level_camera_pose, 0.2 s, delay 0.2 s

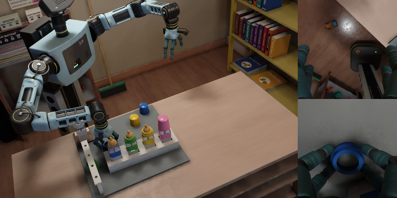R -323 1081 966, 0 100 0, 99 0 -12, 39, tips 19 -27 131, 19 28 131, -19 28 131, -19 -27 131. L 34 853 1400, 0 100 0, -46 0 -89, 112, tips 19 66 131, 19 -66 131, -19 -66 131, -19 66 131. Base. Camera 1107, -7 64 76, 99 11 0
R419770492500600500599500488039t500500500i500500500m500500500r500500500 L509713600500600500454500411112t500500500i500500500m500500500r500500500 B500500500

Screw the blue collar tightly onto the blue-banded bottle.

R419767491500600500599500487022t500513496i500479494m500479494r500520494
